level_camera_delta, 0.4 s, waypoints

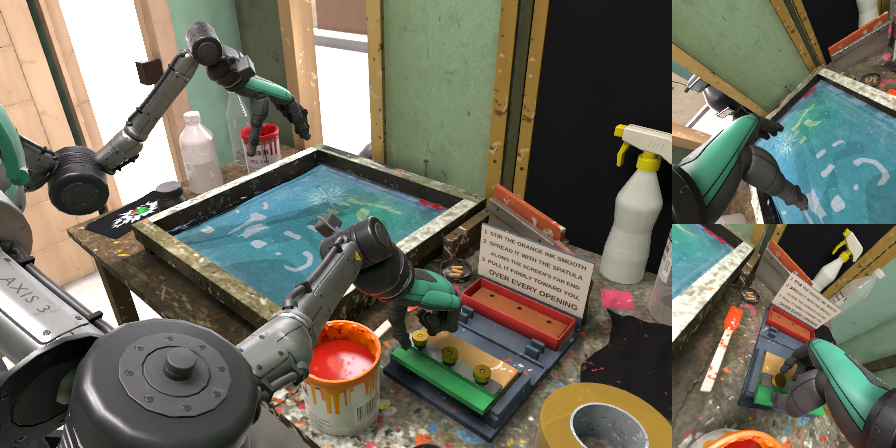R 82 517 557, 0 100 1, 86 0 50, 18, tips 15 24 124, 15 70 125, 7 44 74, -10 40 66, -21 39 59. L -132 362 929, 0 100 0, -81 0 -59, 96, tips 15 12 123, 21 -106 124, 4 -106 125, -13 -107 122, -28 -104 102. Base. Camera 597, -3 51 86, 100 7 0

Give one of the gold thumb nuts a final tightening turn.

R502503501500500500501t500500500i500500500m500500500r500500500l500500500 L500500500 B500500500
